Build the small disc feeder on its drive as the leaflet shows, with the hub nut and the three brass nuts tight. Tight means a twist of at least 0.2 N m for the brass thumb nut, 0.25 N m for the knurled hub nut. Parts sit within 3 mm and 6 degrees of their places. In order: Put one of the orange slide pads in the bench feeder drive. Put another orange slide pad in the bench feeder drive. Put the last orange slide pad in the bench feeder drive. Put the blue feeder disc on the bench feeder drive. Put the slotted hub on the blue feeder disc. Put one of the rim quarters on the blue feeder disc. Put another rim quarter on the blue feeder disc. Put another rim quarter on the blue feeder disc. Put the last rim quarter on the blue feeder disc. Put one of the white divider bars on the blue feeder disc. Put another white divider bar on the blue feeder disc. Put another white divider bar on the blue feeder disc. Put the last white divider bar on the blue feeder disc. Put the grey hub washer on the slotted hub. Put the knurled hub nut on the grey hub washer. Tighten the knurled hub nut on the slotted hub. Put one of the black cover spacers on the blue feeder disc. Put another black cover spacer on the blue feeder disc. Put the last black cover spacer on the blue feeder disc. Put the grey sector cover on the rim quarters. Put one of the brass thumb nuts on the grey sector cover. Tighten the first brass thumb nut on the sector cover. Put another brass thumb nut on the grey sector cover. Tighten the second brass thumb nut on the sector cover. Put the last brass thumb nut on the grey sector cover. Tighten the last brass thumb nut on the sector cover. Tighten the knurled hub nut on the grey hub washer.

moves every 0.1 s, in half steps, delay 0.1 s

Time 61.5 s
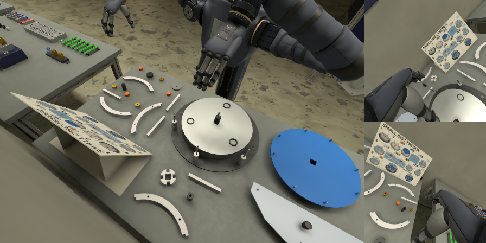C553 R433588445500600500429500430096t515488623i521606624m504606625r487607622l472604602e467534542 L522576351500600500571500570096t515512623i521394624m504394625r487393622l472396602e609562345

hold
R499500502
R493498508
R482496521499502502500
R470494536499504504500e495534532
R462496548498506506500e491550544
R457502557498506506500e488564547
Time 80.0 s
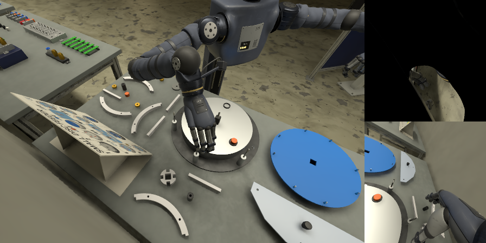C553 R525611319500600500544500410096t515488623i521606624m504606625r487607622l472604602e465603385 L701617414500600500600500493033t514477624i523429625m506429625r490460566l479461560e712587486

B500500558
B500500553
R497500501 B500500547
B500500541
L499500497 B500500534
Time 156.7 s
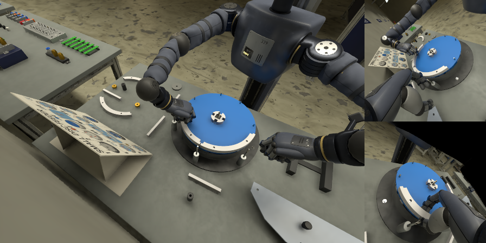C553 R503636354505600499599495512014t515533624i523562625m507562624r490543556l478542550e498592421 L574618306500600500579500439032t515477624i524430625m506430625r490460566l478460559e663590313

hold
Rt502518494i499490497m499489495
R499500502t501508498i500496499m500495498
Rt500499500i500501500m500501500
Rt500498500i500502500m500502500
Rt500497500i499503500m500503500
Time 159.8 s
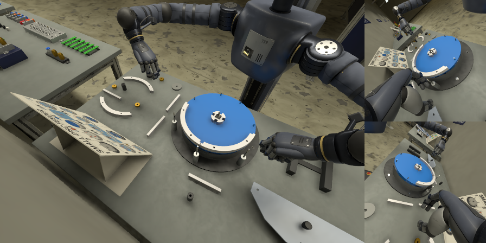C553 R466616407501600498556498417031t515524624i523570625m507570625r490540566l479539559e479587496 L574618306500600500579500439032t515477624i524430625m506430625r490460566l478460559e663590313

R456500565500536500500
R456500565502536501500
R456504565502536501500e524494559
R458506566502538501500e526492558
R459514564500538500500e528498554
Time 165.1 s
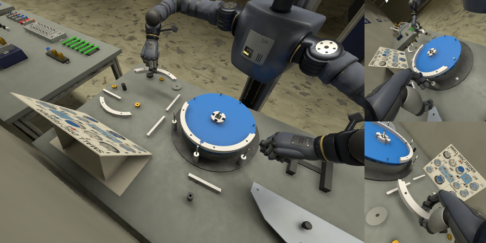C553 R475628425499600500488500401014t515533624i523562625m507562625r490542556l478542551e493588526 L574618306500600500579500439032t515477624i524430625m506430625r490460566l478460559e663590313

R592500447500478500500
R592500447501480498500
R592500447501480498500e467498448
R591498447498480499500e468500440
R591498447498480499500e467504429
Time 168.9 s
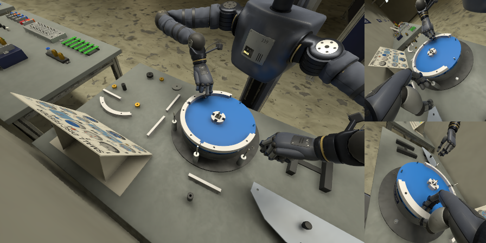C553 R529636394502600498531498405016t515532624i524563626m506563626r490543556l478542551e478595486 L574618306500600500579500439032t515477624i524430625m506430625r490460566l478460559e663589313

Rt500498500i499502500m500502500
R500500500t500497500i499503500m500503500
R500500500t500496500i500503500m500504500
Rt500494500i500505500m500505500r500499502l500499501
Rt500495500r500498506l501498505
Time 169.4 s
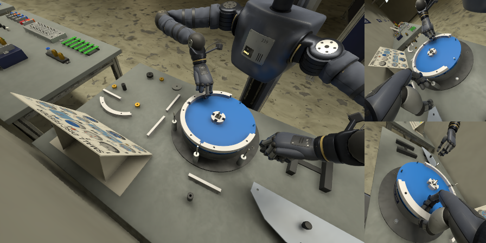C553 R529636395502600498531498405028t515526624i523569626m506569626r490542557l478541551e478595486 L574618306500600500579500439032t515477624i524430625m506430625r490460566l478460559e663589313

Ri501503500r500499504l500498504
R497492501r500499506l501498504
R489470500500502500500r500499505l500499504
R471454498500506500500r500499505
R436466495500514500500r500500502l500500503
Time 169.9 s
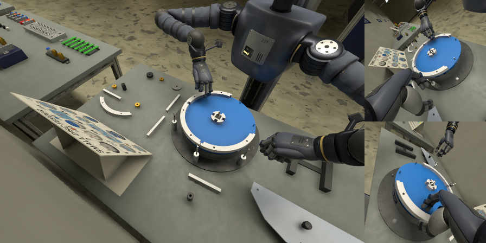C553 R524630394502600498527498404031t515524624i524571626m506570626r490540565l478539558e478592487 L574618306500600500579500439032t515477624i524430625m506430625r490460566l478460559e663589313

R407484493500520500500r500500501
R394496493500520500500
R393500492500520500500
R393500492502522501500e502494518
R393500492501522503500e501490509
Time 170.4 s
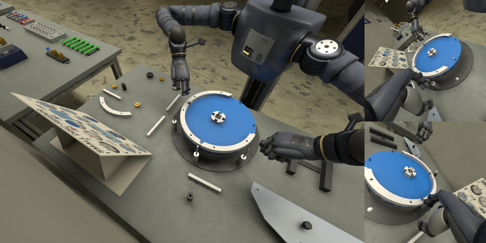C553 R499629392502600499510498400031t515524624i524571626m506570626r490540566l478539560e479591495 L574618306500600500579500439032t515477624i524430625m506430625r490460566l478460559e663590313

R393500492499522502500
R393500492499522502500
R392500494502522501500
R393500492502520501500
R394500493499520502500
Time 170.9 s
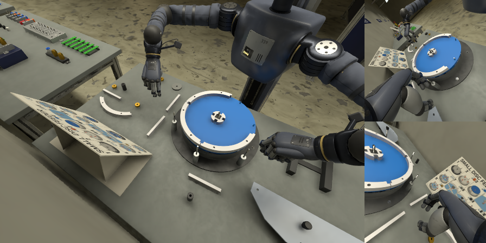C553 R469629390501600499490499401031t515524624i524571626m506570626r490540566l478539560e478591493 L574618306500600500579500439032t515477624i524430625m506430625r490460566l478460559e663590313

R394500493499522502500
R393500492501522503500e494490468
R393500492501522503500
R393500492499522502500
R395506491499522502500
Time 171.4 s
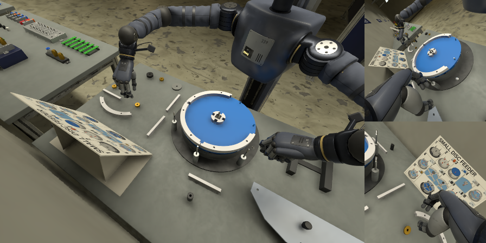C553 R440629388501600499470500405031t515524624i524571626m506570626r490540566l478539560e477590484 L574618306500600500579500439032t515477624i524430625m506430625r490460566l478460559e663590313

R395516491501522503500
R399530492501522503500
R410548492499520502500
R426562493499520502500
R455564495501518503500
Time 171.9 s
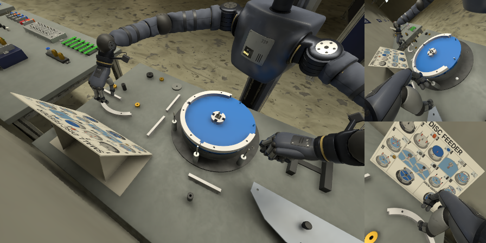C553 R413641385501600500450500413031t515524624i524571626m506570626r490540566l478539560e478593466 L574618306500600500579500439032t515477624i524430625m506430625r490460566l478460559e663590313

R478556497501512503500
R492536499499508502500
R498520499
R500510500
hold
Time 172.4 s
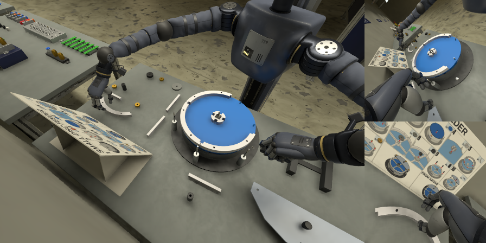C553 R412648385500600500446500416031t515524624i524571626m506570626r490540566l478539560e479597463 L574618306500600500579500439032t515477624i524430625m506430625r490460566l478460559e663590313

hold
R501512498502502501500
R503526499
R503532499e503508499
R500532500
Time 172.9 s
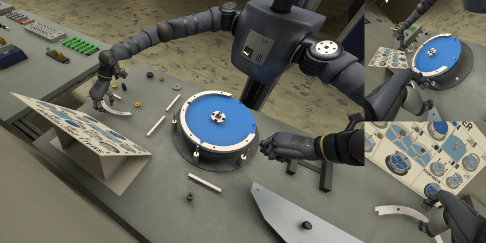C553 R412653385500600501445500416031t515524624i524571626m506570626r490540566l478539560e479599463 L574618306500600500579500439032t515477624i524430625m506430625r490460566l478460559e663590313

R500524500
R502518501t500503501i500495500m501495500
R500508500t500511501i500487500m501487500
Rt500512500
Rt501507498i499495499m499496498l501500499
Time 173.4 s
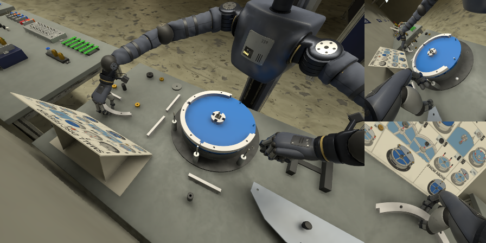C553 R412656385500600500445500416016t514530625i524561626m507561627r490540566l478539560e479600462 L574618306500600500579500439032t515477624i524430625m506430625r490460566l478460559e663590313

Rt502515495i498494497m499494496r500500497l501501498
Rt502519493i498492496m499492495l501500497
Rt503523492i498489496m499489495r500500497l501500497
Rt503524491i498488496m499488495r500500497
Ri498487496r500500497l500500498
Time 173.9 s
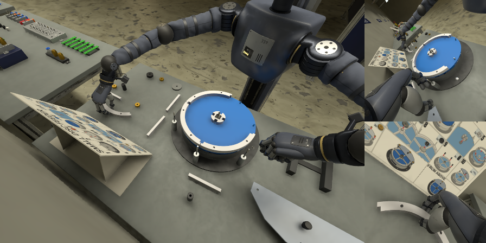C553 R412657385500600500445500416014t515532624i523561625m505561625r490540562l479539556e479600462 L574618306500600500579500439032t515477624i524430625m506430625r490460566l478460559e663590313

Rt503524491m500488495r500500497l500500498
Rr500500497l500500498
Rl500501498
Rt502525490r500501498l500501498
R500494500
R500470500500496500500
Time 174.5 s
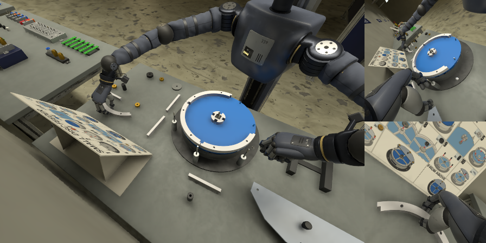C553 R412657385500600500445500416014t515532624i523561625m506561625r491540558l479540552e479600462 L574618306500600500579500439032t515477624i524430625m506430625r490460566l478460559e663590313

R502440501500490500500r499501499l500501499
R508412501500480500500
R515398499500468500500
R525396496500462500500t502524491r500501499l500501499
R538402494500462500500e496452505
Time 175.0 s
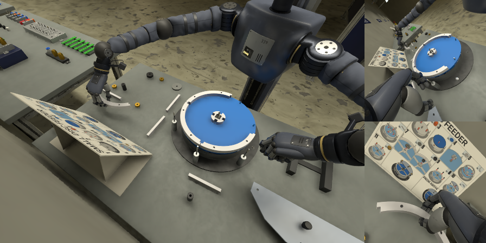C553 R414637385499600500462500408014t514532624i523561626m506561625r490541557l478541551e478591463 L574618306500600500579500439032t515477624i524430625m506430625r490460566l478460559e663590313

R557412494500462500500e495460520
R572426493501462498500
R588446490501462498500
R597464489501464498500t502523491i499488495m500489495r500501500
R604482487501464498500
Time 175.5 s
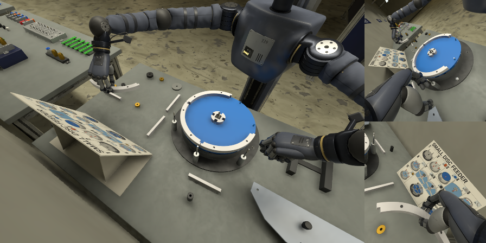C553 R433617383499600500496500400014t514532624i523561625m506561625r490542556l478542551e477586470 L574618306500600500579500439032t515477624i524430625m506430625r490460566l478460559e663590313

R606494488501462498500
R608500489501462498500e500508519
R606502486501462498500e500504511
R608502487501462498500t502525491m499488495
R608500487501462498500
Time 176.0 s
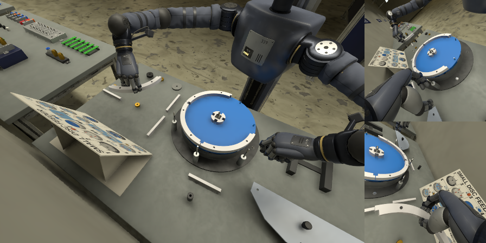C553 R461616380499600500531501405013t514532624i524560625m507561625r490543556l478542551e477588473 L574618306500600500579500439032t515477624i524430625m506430625r490460566l478460559e663590313

R608500487501462498500
R606502486501462498500
R606502486501462498500
R606500488499464497500
R606498488498464499500t504524491i498490497e503498467
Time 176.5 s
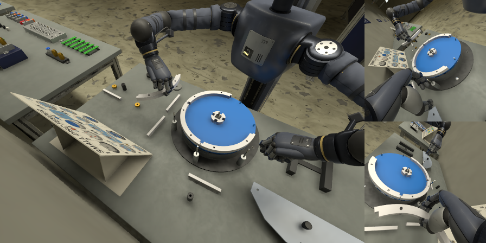C553 R493616376499600500565500424013t513532624i524560625m507561625r490543556l478542551e477590468 L574618306500600500579500439032t515477624i524430625m506430625r490460566l478460559e663590313

R606500488500462500500
R606500486501462498500
R606500486501462498500
R604498487500462500500
R606498488500462500500t503523492m498489495
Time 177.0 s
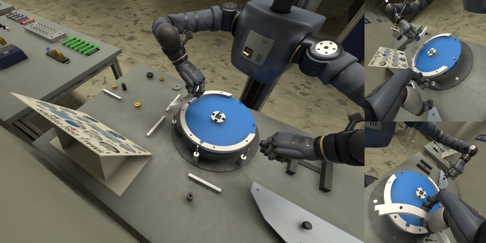C553 R519616373499600499586500449014t514532624i524560625m507561625r490543556l478542551e480591455 L574618306500600500579500439032t515477624i524430625m506430625r490460566l478460559e663590313

R606500488501464498500e520496435
R606500488501464498500
R604498487500462500500
R604498487500462500500
R604502487500462500500
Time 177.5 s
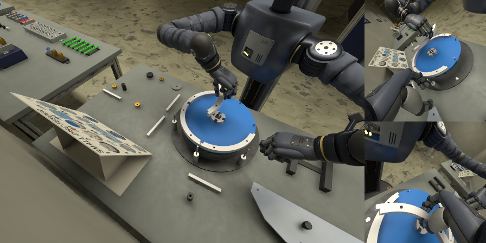C553 R547616370500600500598500482014t514532624i524560625m506561625r490543556l478542551e488590435 L574618306500600500579500439032t515477624i524430625m506430625r490460566l478460559e663590313

R604510487500464500500
R601522489498464499500e555502428
R592536490498464499500e551490439
R564546493501470498500e539480456
R535548497501478498500e524486474
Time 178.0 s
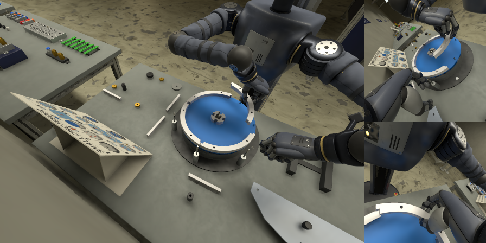C553 R574622367499600499599501516014t514532624i524560625m506561625r490543556l478542551e501589418 L574618306500600500579500439032t515477624i524430625m506430625r490460566l478460559e663590313

R513536500498486499500e510496491
R502522501498494499500e504492495
R500512500e503488499 Le503496499
Re498486499
hold
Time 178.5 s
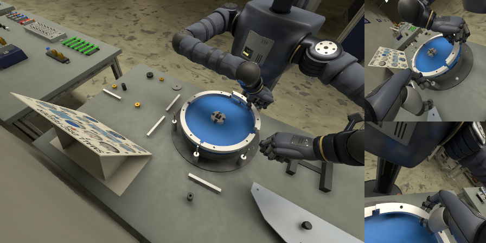C553 R577629367500600499597500525014t514532624i524560625m506561625r490543556l478542551e503586417 L574618306500600500579500439032t515477624i524430625m506430625r490460566l478460559e663589313

hold
hold
hold
hold
R499502502500502500500
R501504503501506498500
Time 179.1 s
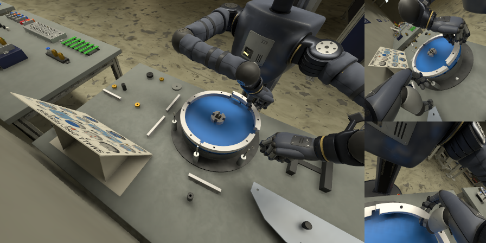C553 R577630367500600499597500524014t514532624i524560625m506561625r490543556l478542551e502586417 L574618306500600500579500439032t515477624i524430625m506430625r490460566l478460559e663589313

R501506503501508498500
R499508502
R499510502
R497508501
R498508499
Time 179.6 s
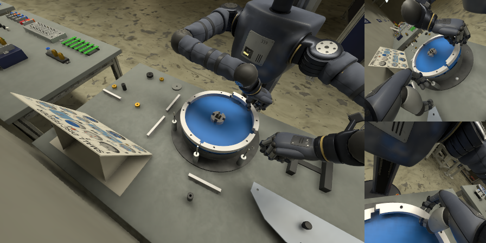C553 R577632367501600500598499520014t514532624i524560625m506561625r490543556l478542551e501588418 L574618306500600500579500439032t515477624i524430625m506430625r490460566l478460559e663589313

R498508499
R500510500
R499510502
R501510503
R501510503
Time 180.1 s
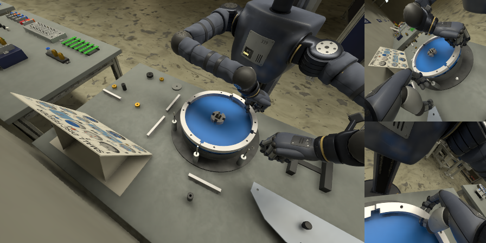C553 R577635367501600500598499520014t514532624i524560625m505561625r490543556l478542551e501589418 L574618306500600500579500439032t515477624i524430625m506430625r490460566l478460559e663589313

R499510502
hold
R500502500
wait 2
Rt501512497i499494498m500494498
R500500500500502500500t500499500i500499500m500499500
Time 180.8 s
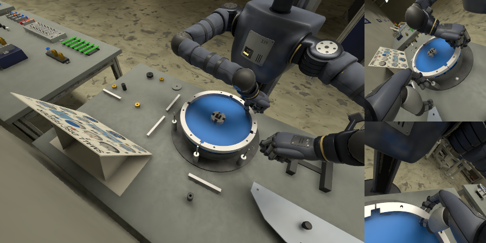C553 R577636367501600500598499520014t514532624i524561625m506561625r490543556l478542551e501590418 L574618306500600500579500439032t515477624i524430625m506430625r490460566l478460559e663589313

Rt500499500i500502500m500501500
R499502502500500500500t500498500i500503500m500503500
Rt500497500i500504500m500504500
Rt501493500i500507500m500508500r500499502l500499501
Ri500507500r500500504l501497503
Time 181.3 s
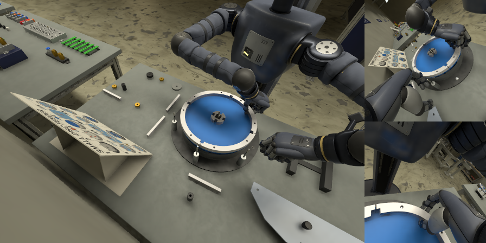C553 R577636367501600500598499520025t514527625i524566626m506567626r490543557l478542551e501590418 L574618306500600500579500439032t515477624i524430625m506430625r490460566l478460559e663589313

Rr500499504l500499504
Rt500499500m501501500r500497504l500499503
R498492499t500503500i499498500m501498500r500498506l501499506
R495468502500502500500t501509499i499496500m500496499
R483446507500506500500t500504500i500496500m500496500e485464512
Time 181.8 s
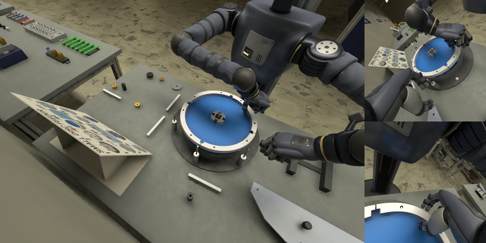C553 R576633367501600500598499519027t515526625i524568626m506569625r490540565l479539559e501589418 L574618306500600500579500439032t515477624i524430625m506430625r490460566l478460559e663589313

R451446519500512500500t501507498i500496499m500496499
R419462531500518500500t500499500i500499500m500499500
R401482540500520500500
R399494541502522501500e444494588
R399500541502522501500e449498590
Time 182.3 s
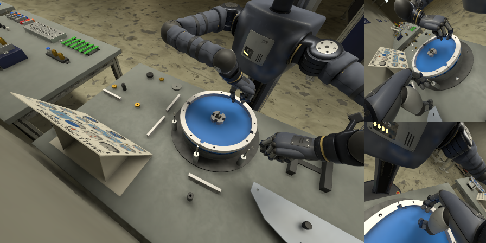C553 R556625375501600499600499503023t515528624i524566626m506566625r490540566l479539559e487584436 L574618306500600500579500439032t515477624i524430625m506430625r490460566l478460559e663589313

R400500539502520501500e458502591 Le502500501
R399500541500520500500t500499500e465506589
R397500540500522500500e472506588
R398500539502522501500e477502583
R400502539502520501500e483502579
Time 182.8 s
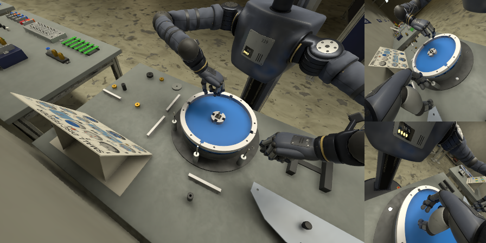C553 R525625387501600500598499481024t515527624i524566626m506566625r490540566l479539559e478585460 L574618306500600500579500439032t515477624i524430625m506430625r490460566l478460559e663589313

R400502539502520501500e488502576
R400508539502522501500e494502572
R402522538499522502500
R407538535499520502500
R422560530502520501500
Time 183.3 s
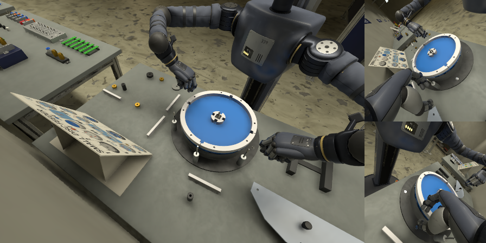C553 R501630396500600499593499464024t515527624i524566626m506566625r490540566l479539559e477588479 L574618306500600500579500439032t515477624i524430625m506430625r490460566l478460559e663589313

R439574523502520501500
R463572515500518500500e504526525
R483560507499512502500e503516516
R492540504499508502500
R497522501
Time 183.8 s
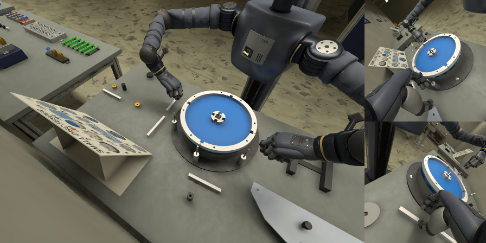C553 R491646399500600500587500451024t515527624i524566626m506566625r490540566l479539559e478594486 L574618306500600500579500439032t515477624i524430625m506430625r490460566l478460559e663589313

R500510500500502500500
hold
hold
R500502500
R501512498500502500500
R501526498
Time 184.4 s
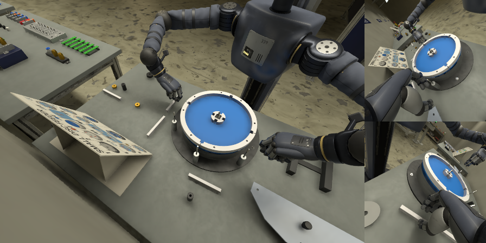C553 R491648399500600500587500450024t515527624i524566626m506566625r490540566l479539559e478595486 L574618306500600500579500439032t515477624i524430625m506430625r490460566l478460559e663589313

R501532498501502503500
R500532500
R502526501500500500500
R500518500t500504500i500495500m500496500
R500508500m500495500
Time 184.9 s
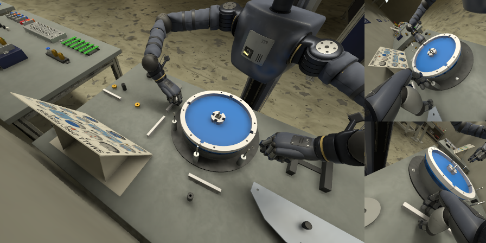C553 R491656399500600501586501449023t515528624i524566626m506566625r490540566l479539559e478599485 L574618306500600500579500439032t515477624i524430625m506430625r490460566l478460559e663589313

R500502500t500504500i500494500m500495500
Rt500504500i500494500m500495500
Rt500504500i500494500m500495500
Rt500504500i500494500m500495500
Rt500499500i500499499m500497500
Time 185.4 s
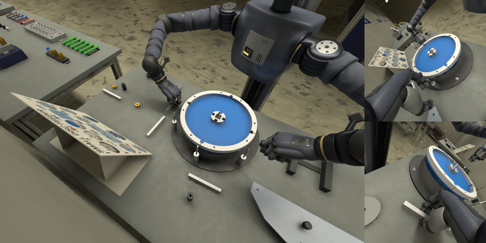C553 R491657399500600501586501449009t515533625i524557626m506557626r490540566l479539559e478599485 L574618306500600500579500439032t515477624i524430625m506430625r490460566l478460559e663589313

Rt501508498i499495498m500497498
Rt502517494i498492496m500494496r500500497l500500498
Rt502523491i498490496m499492495l501500497
Ri498490496r500500497
Ri498489496m499491496r500500497l501501497
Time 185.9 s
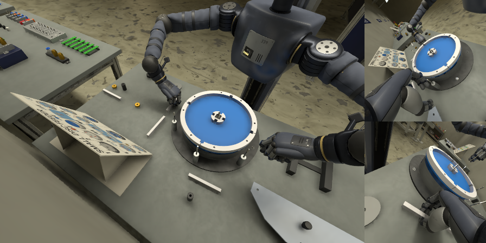C553 R491657399500600501586501449007t515535624i524556625m506557625r490540563l479539557e478599485 L574618306500600500579500439032t515477624i524430625m506430625r490460566l478460559e663589313

Rt502520493r500500497
R500496500r500500497l500500498
R500470500r500500497l500500498
R503438499e497472503
R512414496500502500500e495456502
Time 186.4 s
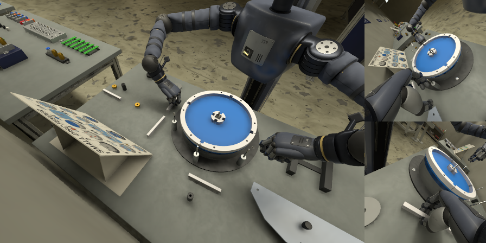C553 R491652399500600500586500449007t515535624i524556625m506557625r490540559l479539553e478596486 L574618306500600500579500439032t515477624i524430625m506430625r490460566l478460559e663589313

R525402490t503520492i497489496m500490495r500501498l500501499
R544406483500502500500
R564418476500502500500
R581440469500502500500r499501499l500501499
R593460465500502500500e498472457
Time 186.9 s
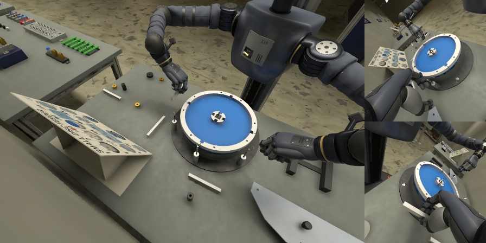C553 R505628394499600500585501448007t515535624i524556626m507557625r490541557l479541552e477586481 L574618306500600500579500439032t515477624i524430625m506430625r490460566l478460559e663589313

R599478460500502500500
R601490459500504500500r500502499
R602498461
R602498461e507484431
R603500460499502497500e510482427
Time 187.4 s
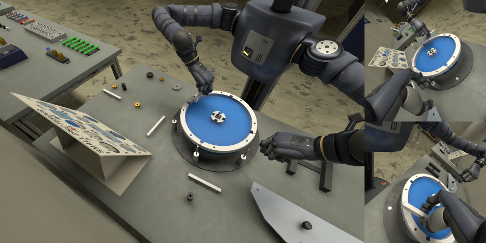C553 R530625384499600501584501446007t515535624i524556626m507557625r490543556l478541551e478581465 L574618306500600500579500439032t515477624i524430625m506430625r490460566l478460559e663589313

R599502460e516484425
R581510469500502500500
R558518480
R529520489498502499500
R510518497
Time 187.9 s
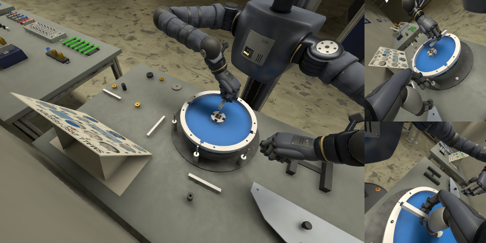C553 R552628376499600501583501444007t515535624i524556626m507557625r490543556l478541551e482579449 L574618306500600500579500439032t515477624i524430625m506430625r490460566l478460559e663589313

R502510501
hold
hold
R500500500
hold
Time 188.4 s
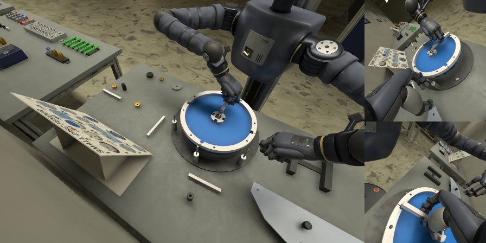C553 R552629376500600500583501444007t515535624i524556626m507557625r490543556l478541551e482580449 L574618306500600500579500439032t515477624i524430625m506430625r490460566l478460559e663589313

hold
hold
R497502501496502501500
R497504503489502500500
R499506504488502498500
R499508504
